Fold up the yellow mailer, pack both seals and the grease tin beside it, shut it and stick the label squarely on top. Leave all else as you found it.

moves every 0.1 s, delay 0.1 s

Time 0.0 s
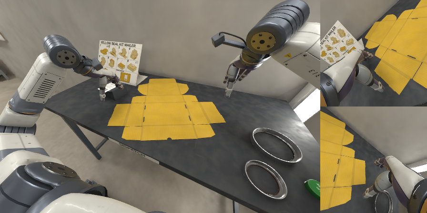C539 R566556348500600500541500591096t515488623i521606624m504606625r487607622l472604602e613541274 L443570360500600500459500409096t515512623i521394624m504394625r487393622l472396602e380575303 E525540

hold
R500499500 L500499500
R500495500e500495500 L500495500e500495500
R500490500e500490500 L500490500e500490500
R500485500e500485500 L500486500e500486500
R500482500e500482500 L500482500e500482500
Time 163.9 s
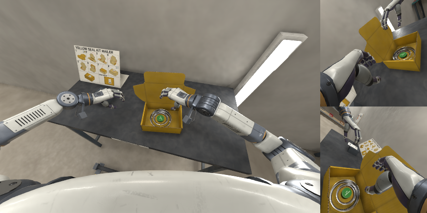C553 R511615344463585536436448556071t515504624i521590626m504590626r487590622l473591608e614608272 L440624348535591525426542447046t515484625i521423625m504423625r487422621l473420609e364576256 E500554

R506480505511511510500
R504482508511511509500
R503483510511511509500
R502484512511512508500
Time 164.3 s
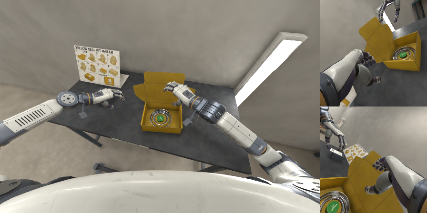C553 R513605347458572555454431555071t515504624i521590626m504590626r487590622l473591608e607619262 L440624348534591525426542447046t515484625i521423625m504423625r487422621l473420609e364576256 E500554

R501485514512513508500
R500486516512514507500
R500487516511513507500
R500486517511513507500
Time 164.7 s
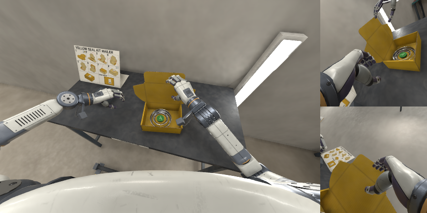C553 R514599353461558571470419550071t515504624i521590626m504590626r487590622l473591608e594628256 L440624348534591525426542447046t515484625i521423625m504423625r487422621l473420609e364576256 E500554

R500487516511513506500
R500492510507508504500
hold
hold
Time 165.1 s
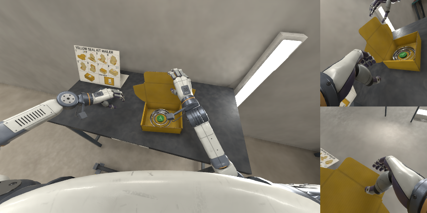C553 R514594360470545584485410542071t515504624i521590626m504590626r487590622l473591608e574636251 L440624348535591525426542447046t515484625i521423625m504423625r487422621l473420609e364576256 E500554

hold
hold
R501500513
R502501526500501500500
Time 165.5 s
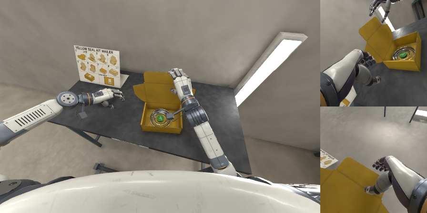C553 R514594360470544584485410542071t515504624i521590626m504590626r487590622l473591608e574636251 L440624348534591525426542447046t515484625i521423625m504423625r487422621l473420609e364576256 E500554

R504504530
R504508525
R502515514
R501521505
